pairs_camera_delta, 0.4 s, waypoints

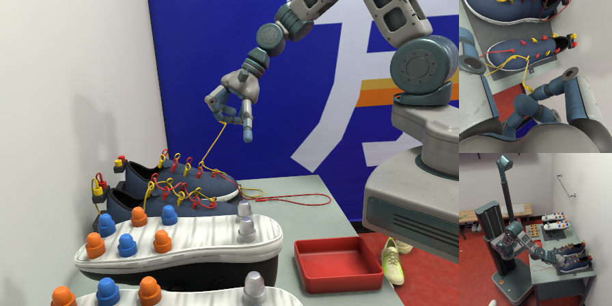R -32 -76 947, -54 84 9, -54 -42 73, 83, tips 0 -126 136, 8 0 130, 0 -24 99, -8 0 129. Base. Camera 433, -7 -94 -34

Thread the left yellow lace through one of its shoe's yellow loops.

position x=+67 y=-80 z=+2 rotation rx=+18.5 ry=+16.1 rz=-8.8 grip=+1 index index_x=-7 index_y=+0 index_z=-6 middle middle_x=+0 middle_y=+0 middle_z=+0 ring ring_x=+6 ring_y=+0 ring_z=-6 | base forward=+0 left=+0 turn_left=+0.0
